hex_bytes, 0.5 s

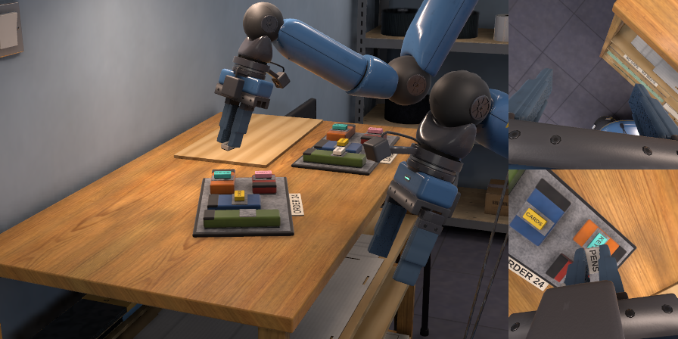R -52 402 1401, -30 94 -16, -77 -13 63, 17. L 175 434 927, -37 92 -14, -16 8 98, 94. Base. Camera 512, 0 31 95, 100 2 0

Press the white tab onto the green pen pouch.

B2146689BA058BB3F7EB0800800800800800800000800800800
